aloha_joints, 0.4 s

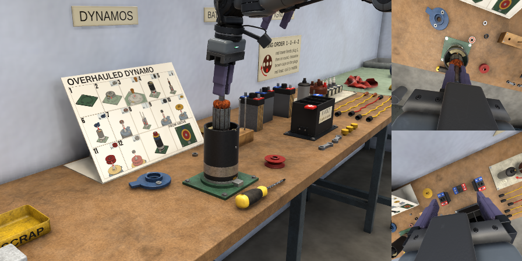R joints -5 -2 14 116 -18 -85 13, 467 -322 383, 42 -7 -91, -17 -99 0, 94. L joints -33 5 -4 119 -3 -78 17, 262 236 249, 13 1 -99, 13 -99 0, 14. Torso joints 774. Base. Camera -309 937 427, 65 -70 -30, -73 -68 -1
[-0.583, 0.094, -0.075, 2.075, -0.047, -1.358, 0.291, 0.15, -0.089, -0.032, 0.249, 2.023, -0.312, -1.489, 0.235, 1.00, 0.774, 0.000, 0.000, 0.000]

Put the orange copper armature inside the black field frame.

[-0.559, 0.101, -0.086, 1.972, -0.039, -1.280, 0.294, 0.00, -0.088, -0.032, 0.249, 2.022, -0.312, -1.488, 0.235, 1.00, 0.774, 0.000, 0.000, 0.000]
